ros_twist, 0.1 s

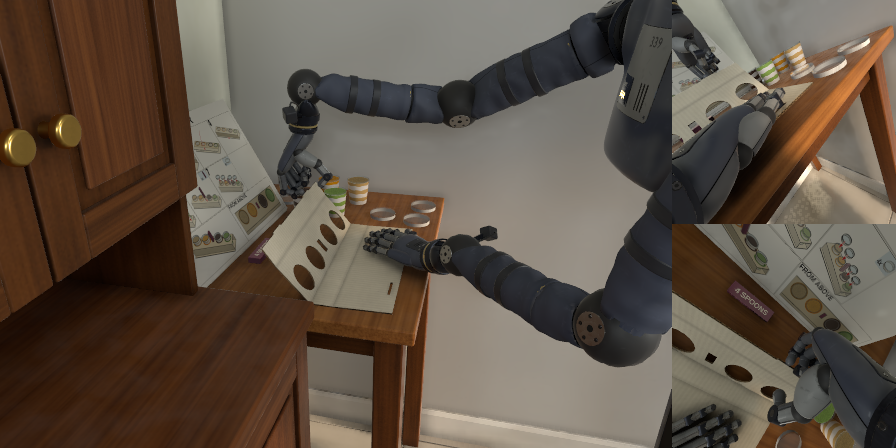R 630 -252 898, -52 3 -85, 85 -5 -52, 22, tips 16 16 107, 18 64 101, 6 44 74, -10 40 66, -21 39 60. L 423 -211 753, 19 -43 -88, -69 58 -43, 30, tips 55 -104 74, 27 -143 97, 4 -153 102, -18 -144 98, -40 -123 85. Base. Camera 393 803 1302, 16 -90 -40, -99 -17 -1

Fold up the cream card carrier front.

right_twist: {linear: {x: 0.000, y: 0.000, z: 0.000}, angular: {x: 0.00, y: 0.00, z: 0.00}}
right_gripper: {position: 0.024}
right_thumb: {thumb_x: 0.000, thumb_y: 0.000, thumb_z: 0.000}
right_index: {index_x: -0.003, index_y: 0.028, index_z: 0.014}
right_middle: {middle_x: 0.000, middle_y: 0.000, middle_z: 0.000}
right_ring: {ring_x: 0.000, ring_y: 0.000, ring_z: 0.000}
right_little: {little_x: 0.000, little_y: 0.000, little_z: 0.000}
left_twist: {linear: {x: 0.000, y: 0.000, z: 0.000}, angular: {x: 0.00, y: 0.00, z: 0.00}}
left_gripper: {position: 0.029}
left_thumb: {thumb_x: 0.000, thumb_y: 0.000, thumb_z: 0.000}
left_index: {index_x: 0.000, index_y: 0.000, index_z: 0.000}
left_middle: {middle_x: 0.000, middle_y: 0.000, middle_z: 0.000}
left_ring: {ring_x: 0.000, ring_y: 0.000, ring_z: 0.000}
left_little: {little_x: 0.000, little_y: 0.000, little_z: 0.000}
cmd_vel: {linear: {x: 0.000, y: 0.000}, angular: {z: 0.00}}
